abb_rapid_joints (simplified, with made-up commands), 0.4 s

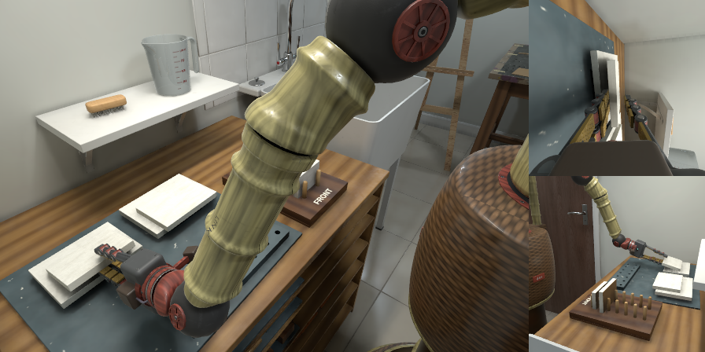R joints -60 42 63 50 -123 58 68, 571 552 817, 93 20 -30, 29 7 95, 30. Torso joints 262. Base. Camera 42 613 1310, 62 -55 -56, -67 -75 -1
MoveAbsJ [-60.4,42.2,62.7,50.4,-122.6,57.9,68.4], v10, fine, tool0;
g_MoveTo 30.0;
Set_torso [262.3];
Set_base [0.0,0.0,0.0];

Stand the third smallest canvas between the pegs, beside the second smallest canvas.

MoveAbsJ [-60.3,42.3,62.7,50.3,-122.6,57.9,68.4], v10, fine, tool0;
g_MoveTo 0.1;
